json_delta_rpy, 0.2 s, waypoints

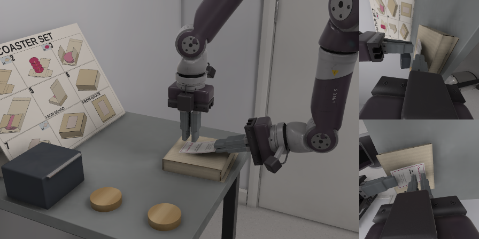R 539 -41 917, 0 0 -100, 100 1 0, 12. L 464 -37 903, 95 0 -31, -31 -1 -95, 0. Base. Camera 263 752 1340, 33 -85 -42, -93 -36 0

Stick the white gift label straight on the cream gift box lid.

{"right": {"position": {"x": 0.8, "y": 2.8, "z": -17.0}, "rotation": {"roll": 0.3, "pitch": -0.3, "yaw": 0.0}}, "left": {"position": {"x": -0.3, "y": 0.2, "z": 0.1}, "rotation": {"roll": 0.1, "pitch": 0.0, "yaw": 0.0}}, "base": {"forward": 0.1, "left": 0.1, "turn_left": 0.0}}
